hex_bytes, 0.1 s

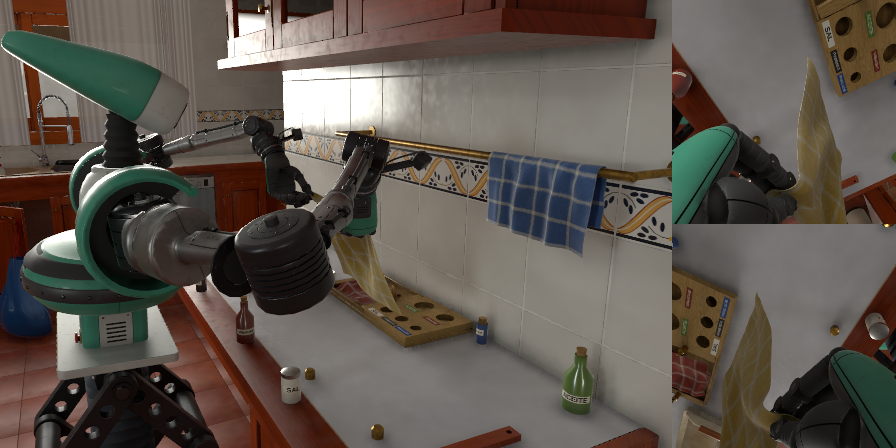R 39 240 1068, -16 22 96, 7 98 -21, 0, tips 14 47 124, 21 54 126, 3 47 126, -13 47 122, -28 49 109. L -61 232 1266, 66 21 -72, 11 -98 -18, 0, tips 15 -49 122, 23 -54 127, 5 -50 124, -13 -47 122, -27 -49 109. Base. Camera 591, 0 23 97, 100 1 0

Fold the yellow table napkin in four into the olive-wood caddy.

800800800800800800FFF800800800800800800800800800800800800800800800800800800800800800FFF800800800800800800800800800800800800800800800800800800
